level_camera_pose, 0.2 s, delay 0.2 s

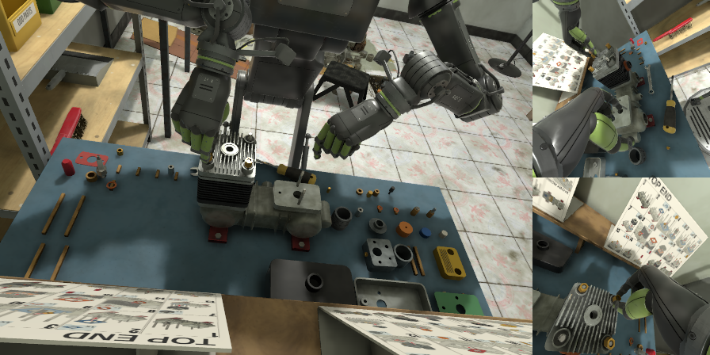R -25 435 427, 0 100 0, -22 0 -97, 1, tips 15 36 125, 16 58 126, 6 45 63, -10 43 56, -22 42 51. L 232 480 518, 0 100 1, 95 0 30, 39, tips 15 -10 124, 15 -84 125, 7 -43 74, -10 -40 66, -21 -39 60. Base. Camera 662, 13 74 66, 98 -18 0
R494609357500600500478500403001t500500500i500500500m500500500r500500500l500500500 L558620380500600501595500530039t500500500i500500500m500500500r500500500l500500500 B500500500

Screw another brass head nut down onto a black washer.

R495609357500600500515500401006t500495500i500504500r500499500l500499501 L558620380500600500595500530039t500501501m500500499r500500499
